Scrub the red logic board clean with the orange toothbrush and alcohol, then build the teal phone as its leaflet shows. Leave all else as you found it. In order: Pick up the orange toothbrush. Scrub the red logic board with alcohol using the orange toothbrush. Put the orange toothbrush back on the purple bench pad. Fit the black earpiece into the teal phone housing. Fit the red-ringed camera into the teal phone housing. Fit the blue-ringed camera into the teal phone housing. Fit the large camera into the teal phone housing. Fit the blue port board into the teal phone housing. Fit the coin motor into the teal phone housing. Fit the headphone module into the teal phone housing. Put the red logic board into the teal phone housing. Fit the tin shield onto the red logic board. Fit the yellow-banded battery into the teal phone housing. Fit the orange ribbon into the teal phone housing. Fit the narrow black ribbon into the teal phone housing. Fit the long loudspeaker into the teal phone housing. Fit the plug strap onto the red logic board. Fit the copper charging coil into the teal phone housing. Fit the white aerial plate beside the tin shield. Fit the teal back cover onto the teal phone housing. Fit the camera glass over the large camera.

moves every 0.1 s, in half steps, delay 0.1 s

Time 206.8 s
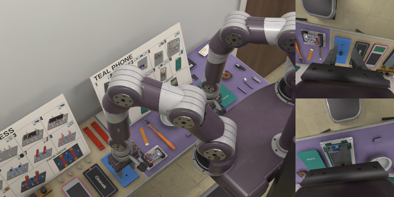C554 R542846479500600500423500436000e556720475 L466830413500600500423500437045e478704411

hold
hold
hold
R505496503
R510480510500502500510
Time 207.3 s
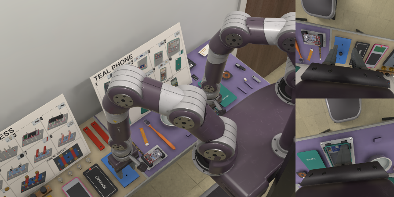C554 R542846479500600500423500436000e556720475 L466830413500600500423500437045e477704411

R531476535500508500509
R554482559500516500512
R566490573500520500500
R567496577500520500506
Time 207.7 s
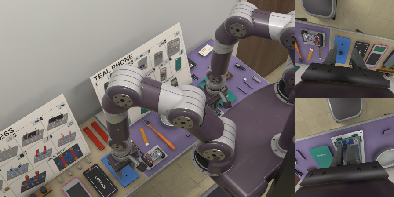C554 R550842488500600500418500442015e561716481 L466830413501600500423501437045e478704411

R567500577500518500500
R565500577502518500507
R565498577502520500500
R565498577500520500508
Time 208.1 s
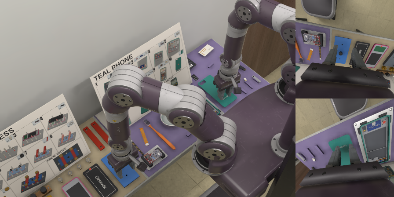C554 R564842505500600500411500454028e571716495 L466830413501600500423501437045e478704410

R565498577500518500500
R566498579500518500506
R565498577502518500500
R560500572502518500500
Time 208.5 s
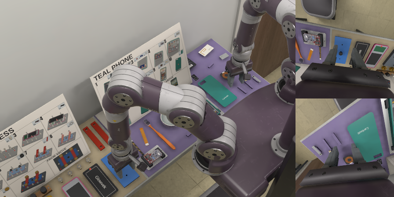C554 R578842522500600499406499467042e583716508 L466830413501600500423500437045e478704410

R546508552502514500500
R529514533502508498500
R513510514
R505502503502500500503
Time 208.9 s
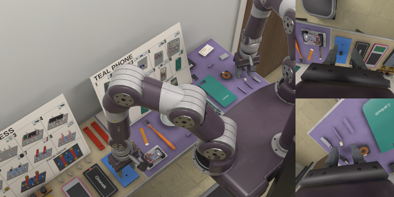C554 R586845532500600500403500475042e592719514 L466830413500600500423500437045e478704410

hold
R502498500500500500500
hold
hold
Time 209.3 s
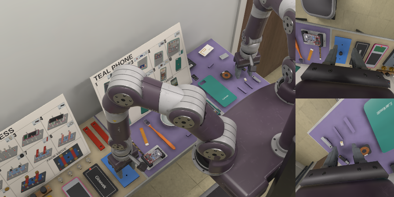C554 R586844532500600500403500475045e592719515 L466830413500600500423500437045e478704410

hold
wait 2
R506500497500500500486
R509502494500498500472
R511502494
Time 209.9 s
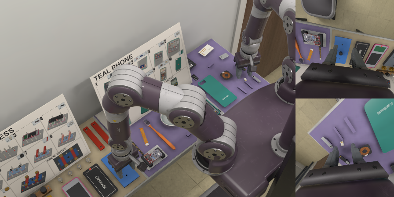C554 R587845532500600500403500475024e592720515 L466830413500600500423500437045e478704410

R511504494
R507512495
R504520497
R502520500
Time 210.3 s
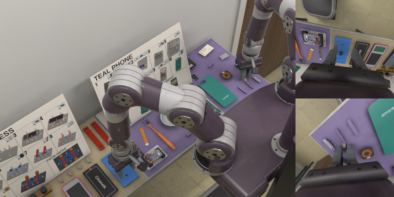C554 R588847531500600500403500474017e593721515 L466830413500600500423500437045e478704410

R502516500
R502510500
hold
hold
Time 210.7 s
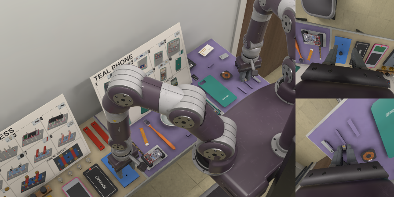C554 R588850531500600500403500474017e593724517 L466830413500600500423500437045e478704410

hold
hold
R502502500500500500496
hold
R502502500500500500497
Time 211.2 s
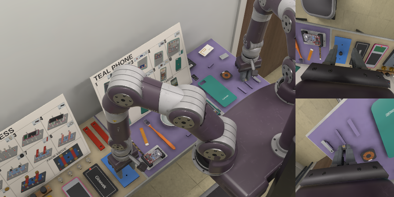C554 R588850531500600500403500474013e593724517 L466830413500600500423500437045e478704410

hold
R502502498500500500497
hold
hold
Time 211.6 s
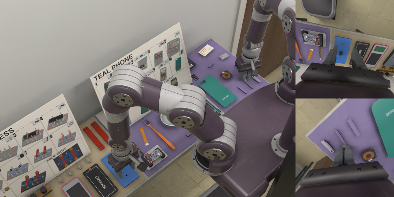C554 R588850531500600501403500474008e593724517 L466830413500600500423500437045e478704411

hold
R500490498
R500470498
R494462491500482500500
R485472476500450500500
